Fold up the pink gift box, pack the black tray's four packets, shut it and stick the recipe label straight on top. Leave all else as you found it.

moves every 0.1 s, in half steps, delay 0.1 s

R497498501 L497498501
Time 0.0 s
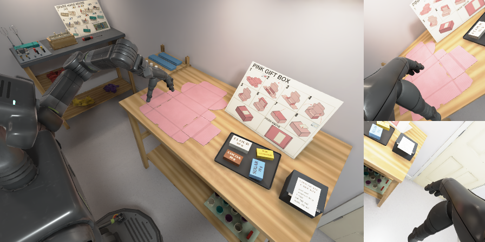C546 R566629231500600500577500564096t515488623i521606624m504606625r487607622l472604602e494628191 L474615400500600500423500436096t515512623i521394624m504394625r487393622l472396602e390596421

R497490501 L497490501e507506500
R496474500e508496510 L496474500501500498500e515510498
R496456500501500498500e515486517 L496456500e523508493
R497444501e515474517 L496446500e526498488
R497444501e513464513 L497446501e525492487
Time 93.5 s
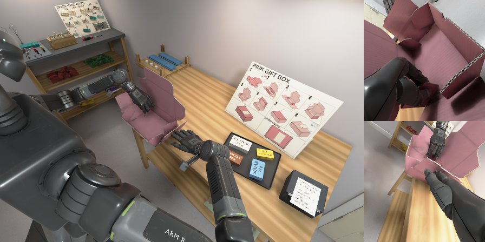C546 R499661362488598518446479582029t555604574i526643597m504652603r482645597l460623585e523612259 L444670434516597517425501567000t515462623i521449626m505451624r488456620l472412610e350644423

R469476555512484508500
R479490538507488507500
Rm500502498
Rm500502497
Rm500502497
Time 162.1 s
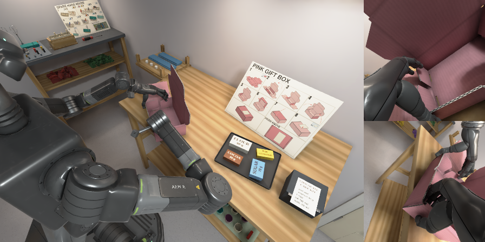C546 R470671392517598507462500592024t515528623i521567625m504567625r488568621l473566610e519637306 L458665444518598507407519468096t515519619i521391622m504380618r488392621l472394601e356649419

R507508493499512504500t501510498
R507504495499510504500t501509498i500492498m500496499r500498500l500497500 Li500501501m500509504r500501501
R506502497499506504500t501510497i499491497m500496499 Lt501497501i500502501m500510504r500502500l500501501
Rt501512496i499491497m500496499r500498499
Rt501513495i499490497m500497499r500497499 Lm500511504r500502500
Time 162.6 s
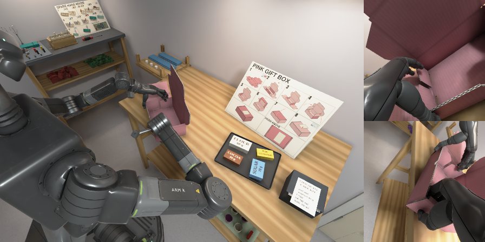C546 R471672391514599505468500595008t515538621i521560623m504561623r488565621l473563610e519638304 L458665444518598507407519468096t515516620i521394623m503380619r488394622l472396602e356649419

Rt502513495m501497499 Lt500500499
Rt502516494i500489496m501496499 Lt500502499i500499500m501510504
Rt502518492i500488495m500496498r500498500 Li500498500
Rt503521491i500485494m500493498l500499500 Li500499500
Ri499484494m500492498l500496500 Li500496498m500507503r500491496l500495496
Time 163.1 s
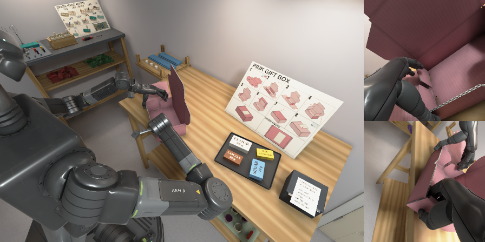C546 R471672391514599505468500595004t515539621i521558623m504559623r488562620l473562610e519638304 L458665444518598507407519468096t515518619i521392623m504380619r488395622l472397603e356649419

Rr500498500 Lt500501500l500493495
R500500503t502522491i498484494m500492497l500496500 Lr500495498l500497498
Rt503523490i499483493 Li500498499r500498499l499495496
Rm501491496r500498500l500497499
R503504503 Lt501501499
R503512503
R503518503
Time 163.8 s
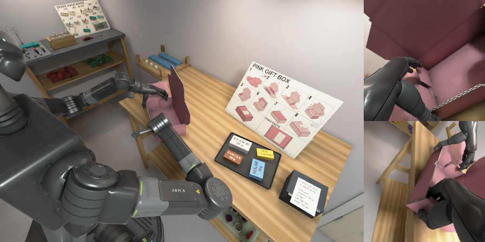C546 R471672391514599505468499595003t515538622i520556624m505557624r488559620l472557609e519638304 L458665444518598507407519468096t515519619i521388621m503380619r488386618l473392600e356649419

R504524501t503525489r500498500 Lt500500501i500499500m501508503l500498498
R504526501497500500500 Li500499499m501510503
Rt504527487i500486494m500493498 Lm501511503
R502500504500500500500 L502502504500500500500m501513504
Lm501515504l499498498
